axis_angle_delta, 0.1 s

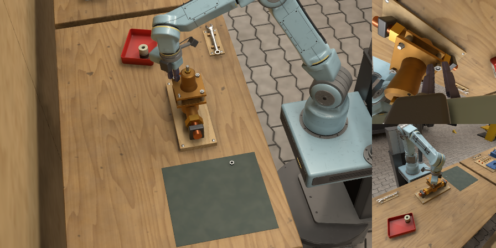R 556 -85 159, -7 6 -100, 70 -71 -9, 15. Base. Camera 693 1209 1480, -8 -64 -77, -98 18 -5

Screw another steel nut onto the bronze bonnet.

position: 0.6 0.6 -0.1; rotation: -0.24 -0.94 -0.25 0.4
base: 0.0 0.0 0.0
